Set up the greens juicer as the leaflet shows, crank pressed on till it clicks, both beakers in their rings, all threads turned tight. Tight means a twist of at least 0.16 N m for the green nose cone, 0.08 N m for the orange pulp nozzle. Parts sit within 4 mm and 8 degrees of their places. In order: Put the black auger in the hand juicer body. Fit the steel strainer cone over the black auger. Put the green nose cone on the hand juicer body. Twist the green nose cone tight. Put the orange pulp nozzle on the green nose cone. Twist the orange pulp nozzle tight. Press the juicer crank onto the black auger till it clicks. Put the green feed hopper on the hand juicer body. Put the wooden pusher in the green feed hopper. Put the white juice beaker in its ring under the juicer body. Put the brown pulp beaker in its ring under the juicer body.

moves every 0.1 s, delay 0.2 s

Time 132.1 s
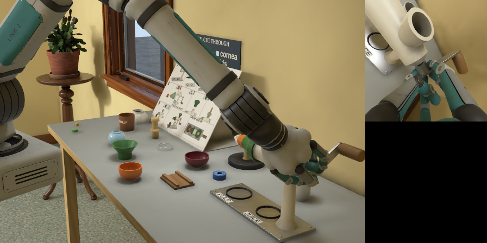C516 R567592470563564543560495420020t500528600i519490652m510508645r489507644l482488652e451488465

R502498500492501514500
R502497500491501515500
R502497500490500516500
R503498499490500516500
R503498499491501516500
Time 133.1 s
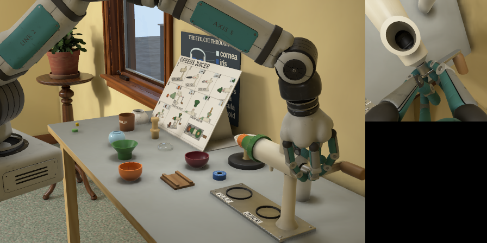C516 R568592470525595521560502420021t500528600i519491652m510509645r488508645l483490652e460495472

R501499498495500507500
hold
R499499498499500501500
hold
hold
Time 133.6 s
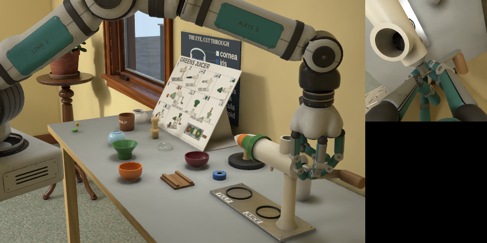C516 R569591471505599510559505420021t500528600i519491652m510509645r488508645l482489652e467502474

Ri505498501m505507500r498511502l495498501
Ri508499500m503507500r499510500l491500500
Ri508500500m503508500r498510501l491501500
Ri509501500m504507500r495509501l491501500
R499499500i508500500m505507501l495500499
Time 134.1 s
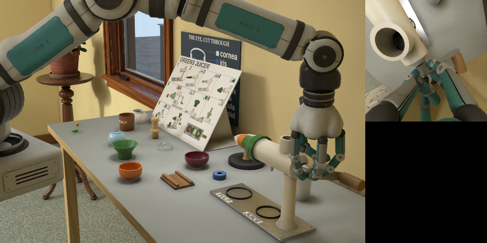C516 R568591470505599509559505419027t500528600i522490653m513513645r488515646l480489652e467503474

Ri507498499m504506501r497504501l495499499
Ri503498498m502504501l494498499
Rm500502501l496499498
Ri499500498l499500498
Ri498501498l501501498
